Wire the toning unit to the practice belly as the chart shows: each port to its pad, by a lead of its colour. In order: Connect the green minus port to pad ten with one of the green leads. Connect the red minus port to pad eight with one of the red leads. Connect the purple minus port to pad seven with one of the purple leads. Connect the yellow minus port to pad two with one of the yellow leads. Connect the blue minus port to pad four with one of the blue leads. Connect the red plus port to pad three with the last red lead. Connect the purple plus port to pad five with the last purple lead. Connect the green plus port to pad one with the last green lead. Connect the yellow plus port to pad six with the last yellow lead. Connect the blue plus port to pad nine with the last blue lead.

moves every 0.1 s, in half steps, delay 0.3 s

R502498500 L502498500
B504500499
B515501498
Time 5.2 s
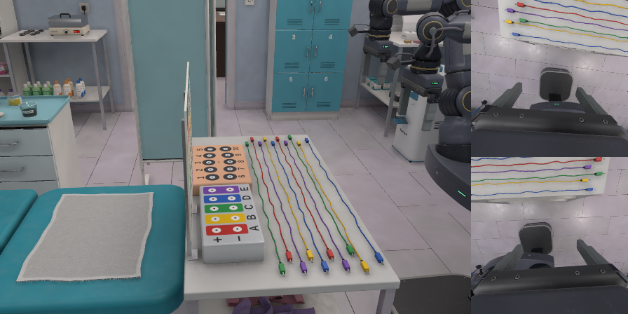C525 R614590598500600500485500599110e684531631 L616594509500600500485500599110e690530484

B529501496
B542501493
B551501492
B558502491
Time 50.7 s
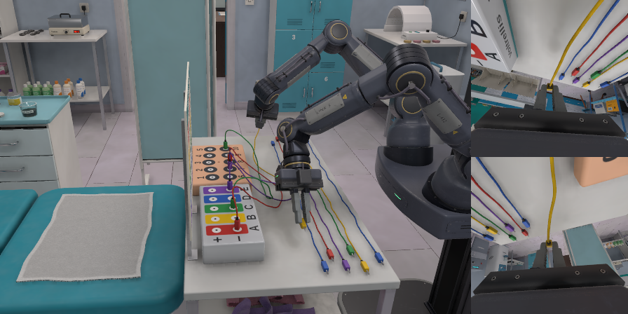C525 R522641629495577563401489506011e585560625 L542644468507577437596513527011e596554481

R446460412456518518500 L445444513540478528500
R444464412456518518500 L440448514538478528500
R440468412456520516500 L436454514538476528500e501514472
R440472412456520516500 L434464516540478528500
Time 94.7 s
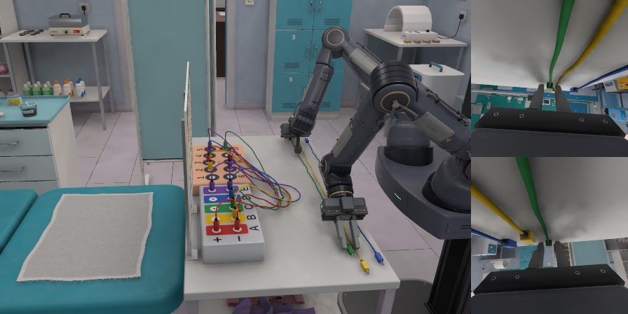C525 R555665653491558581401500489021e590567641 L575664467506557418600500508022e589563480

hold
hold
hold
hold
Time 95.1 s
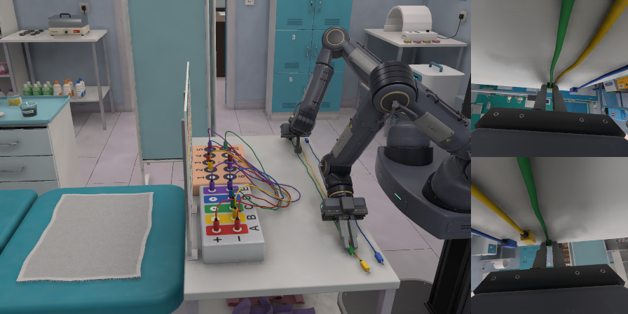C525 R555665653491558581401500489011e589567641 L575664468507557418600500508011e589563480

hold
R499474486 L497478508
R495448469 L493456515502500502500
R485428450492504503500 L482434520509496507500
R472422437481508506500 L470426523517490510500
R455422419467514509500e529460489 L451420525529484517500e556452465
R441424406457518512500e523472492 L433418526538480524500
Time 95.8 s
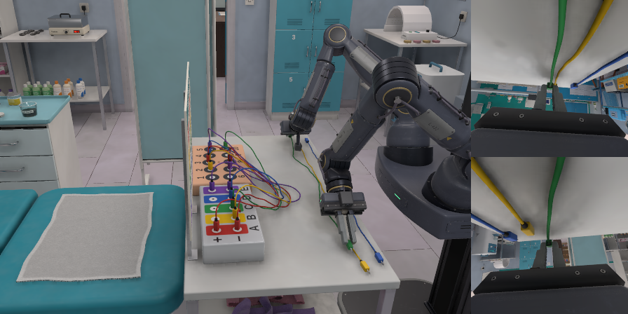C525 R554659650491558581401500489011e591564639 L574660470506558419600501508011e591560480

R433432399452518514500e509486491 L422424521542478526500
R429442399454518514500e493500489 L416434518540478526500
R423450398454518514500 L410440517540478526500
R420456396452520516500 L404444517542478526500
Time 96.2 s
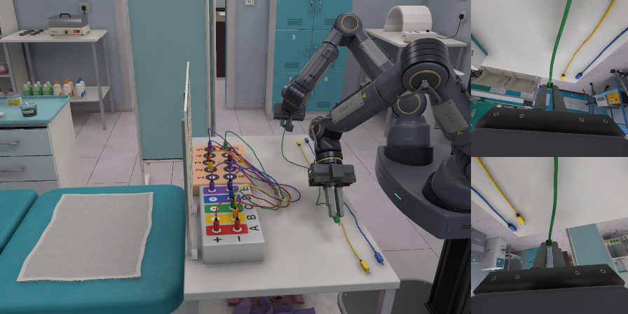C525 R545643633494574567400492500011e597555636 L563643475506574433598510520011e603549474

R422462396452520516500 L404452517542478526500
R420466396452518516500 L400456517542476528500
R416470393452518516500e452538477 L396462518542476528500
R416476393454520516500e450544473 L396470518542478528500
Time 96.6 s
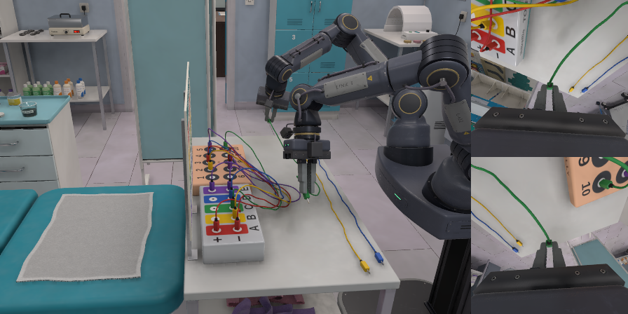C525 R528632611493592539403485518011e593556633 L543629479500591459590518540011e608547469

R418482396454520516500 L396478520542478528500
R416488391452520516500 L393484522542478528500
R414496391452518516500 L393496524542478526500
R414508393454518516500 L395512524542478526500
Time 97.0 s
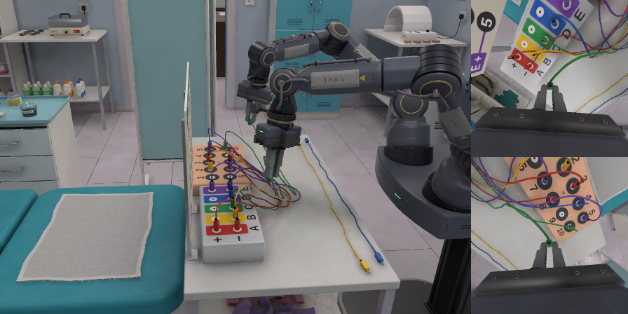C525 R510625588486599506408484537011e584563628 L521621483486598488577519561011e603552466

R416524393454520516500 L399536526542476528500
R419544398454520516500 L409558523540478526500
R441568422469514511500e465578470 L444576519528484519500e474566475
R465586444481508506500 L477586514517490512500e484552474
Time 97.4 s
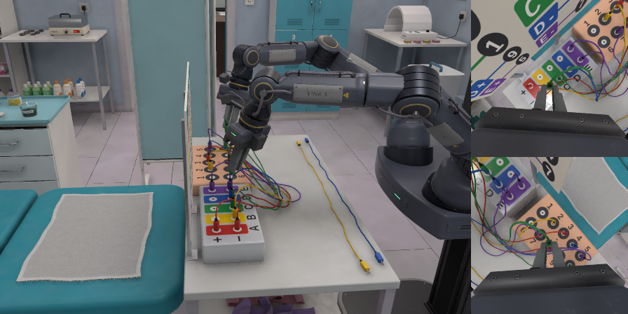C525 R492624565474593475416491554011e575573619 L497620488467593514562510577011e594563465

R497582472 L507572511
R521566492498502504500 L525554508502500502500
R530542503500500502500 L529532507
R526524504 L524518502
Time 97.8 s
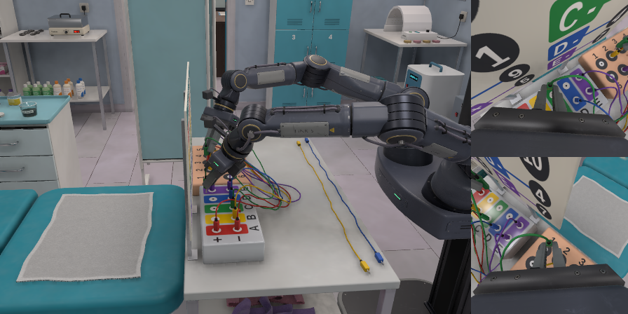C525 R478637546465583456422500563011e567588612 L483635492452583528551501586011e589576460

R516512502 L514508501
hold
hold
hold
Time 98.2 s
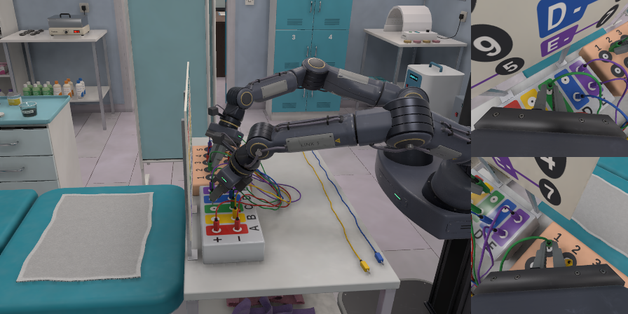C525 R482647545463582456423500564011e568590617 L488643493450582529551500586011e591575457

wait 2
R502502502 L502504502
R504508502 L502510502
R504512502 L502512502
R504512502 L504512500
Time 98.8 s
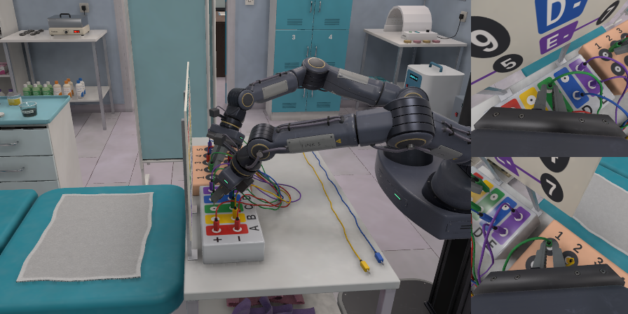C525 R483648546464582456423500563011e568590617 L488644493451582529551500586011e591575457

R504510502 L504512498
R504510502 L504514498
R504510502
L504506502500500498500
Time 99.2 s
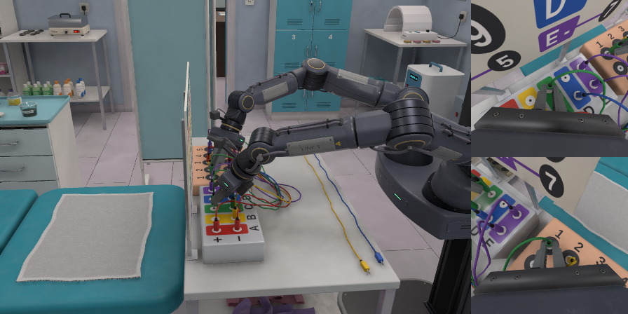C525 R483650546463582456423500564011e568591617 L488646493450582529551501586011e591576457

hold
L504502502
hold
R502506502 L504506502
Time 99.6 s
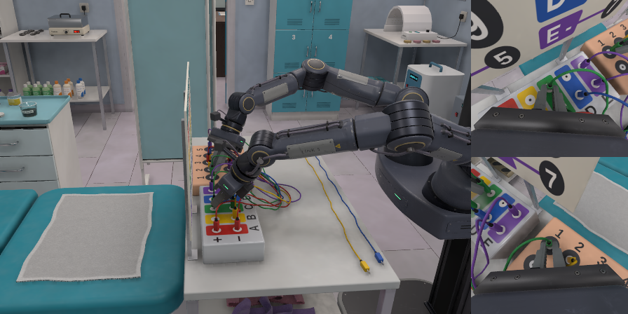C525 R483651546463581455423500564011e568591618 L488647493451582529551500586011e590577456

R502514500 L502514502
R502524500 L502524502
R504530502 L504530502
R504532502 L504532502
hold
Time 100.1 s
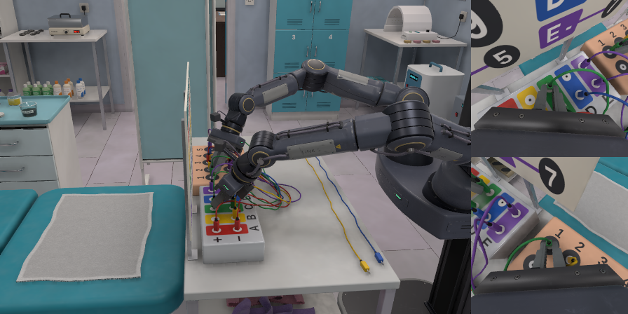C525 R483652546463581455423500564011e568592618 L488648493450581529551500586011e590577456

hold
hold
R502512502 L502512502
R502500500 L502502502
R502496500 L502498502
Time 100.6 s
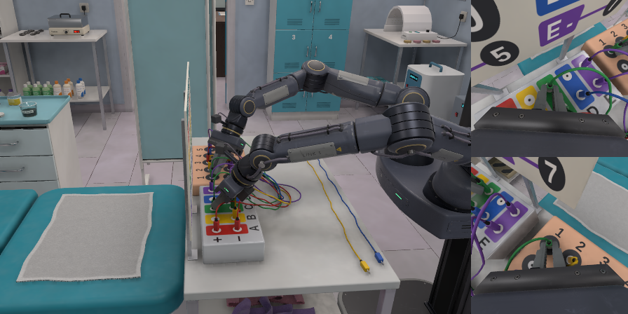C525 R483653546462580454423500564011e567593618 L488649493449581530551500586011e590578456

R502494500 L502496502
hold
hold
R502494500500500502511 L502496502500500500511
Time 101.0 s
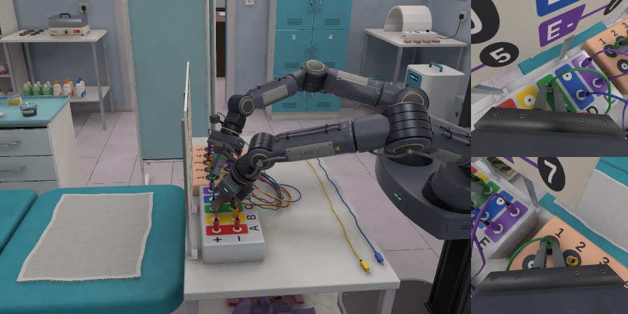C525 R483653546464582455423500563011e567592617 L488649493451582529551500586011e590578456

hold
hold
hold
hold
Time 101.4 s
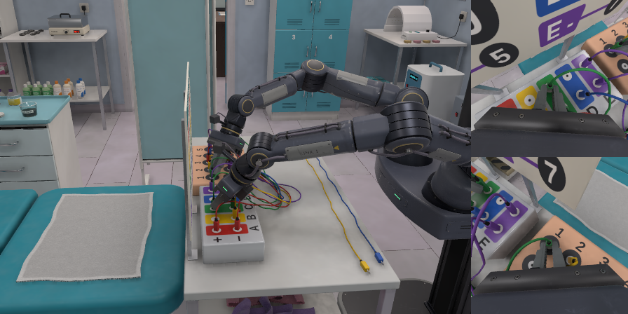C525 R483653546464582456423500563011e567592617 L488649493451582529551500586011e590578457

hold
R507490507 L509490495
R516468520 L519470490
R529444533502500498500 L532448483496502500500
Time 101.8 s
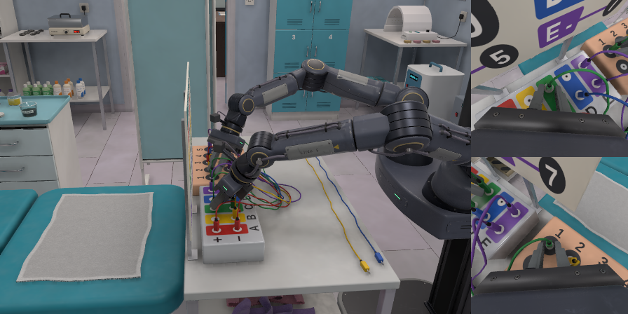C525 R483652546463582456423499563022e568591617 L488649493451582529551500586022e590577457

R540426544508496497500e525452533 L544432478492504495500
R551420555521492494500e530442525 L557424471483510488500
R560424568533486489500 L568426466470516481500
R569436577542484486500 L578436465462520476500
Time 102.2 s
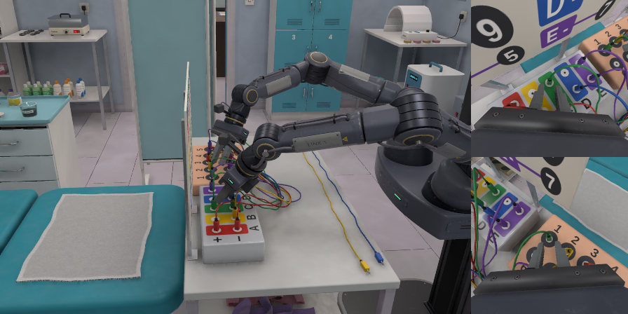C525 R487644551464583457423499563022e570586622 L493641490452583528552501585022e594572455

R577454582544482484500 L588452466460520474500
R582468586546482484500 L596468465460522474500
R584480586546482486500 L598478465460522474500e531464511
R586486589546482486500 L602488464458522472500
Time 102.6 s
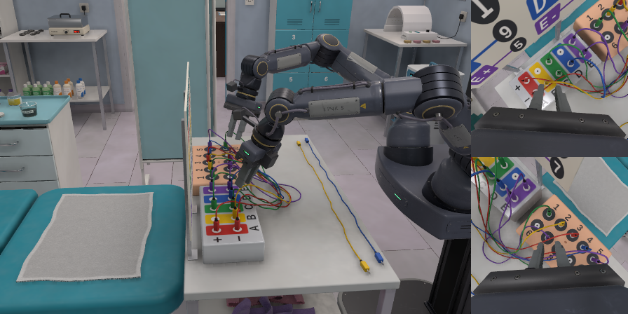C525 R501629566474594476416490554022e578571626 L508626483467593513563511577022e602559457

R584492588546482484500e535466511 L600496465460520472500
R584496588546482484500e535468511 L600500467460520474500
R584500586546482484500e535468509 L602506468458522474500
R584506586546484484500e535470507 L600512467460522474500
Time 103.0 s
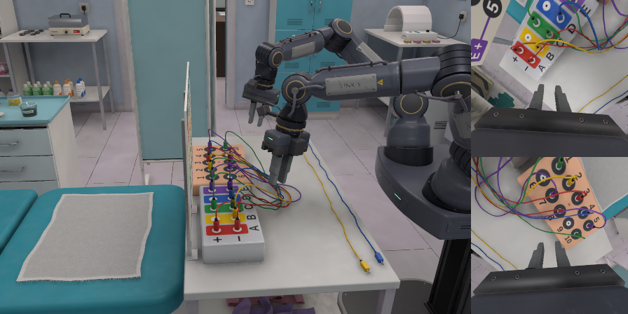C525 R518625585485599506409484537022e588559629 L529622475485598488577519561022e611550459

R582512586546482484500e534474505 L598518467460520474500
R580518584546482486500e530480505 L594526467460520474500
R580526584546482486500 L593534469458522472500
R577536582546484486500 L587544468458522472500
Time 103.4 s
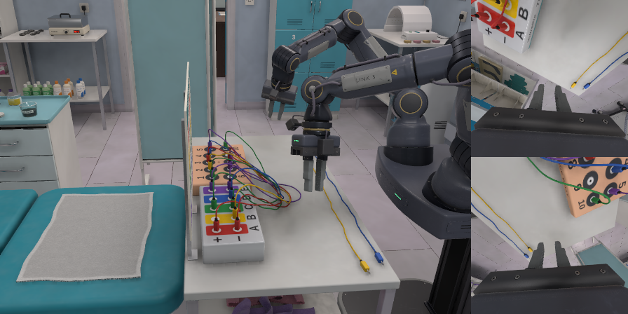C525 R536625603492593537403484520022e597552632 L550624468499592461588519543022e618543462

R573548579546482484500 L579556469460522474500
R562556570542484486500 L565564472464518476500
R547564557537486489500 L548568479468516479500
R534568543527490491500e445548503 L534568481475512484500
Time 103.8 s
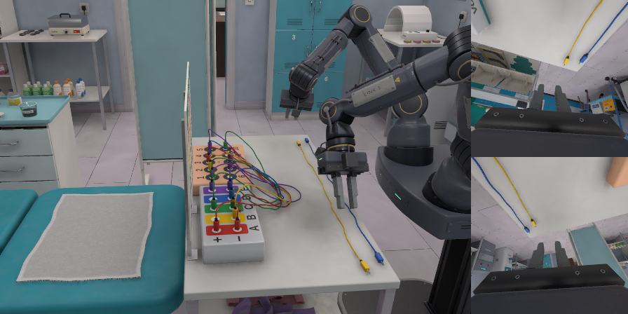C525 R553632621494576565400491502022e602548633 L569633461507575434597510522022e619542465

R523566532517494494500e451550507 L521562486487508491500
R516554522e465542507 L515550489494504497500
R507540511 L509536493
R504522504 L504520496
